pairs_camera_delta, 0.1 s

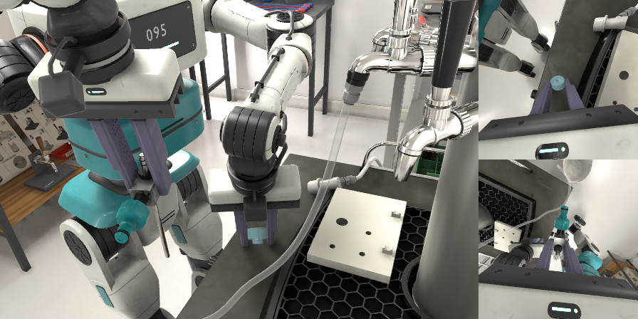R -107 26 495, 11 68 72, -99 -2 16, 26. L 31 132 716, 6 63 77, 100 -6 -4, 33. Base. Camera 1417, -7 -84 -54

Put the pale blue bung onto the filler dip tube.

R: position x=+0 y=+0 z=+0 grip=-26 | L: position x=+0 y=+0 z=+0 grip=-11 | base forward=+0 left=+0 turn_left=+0.0
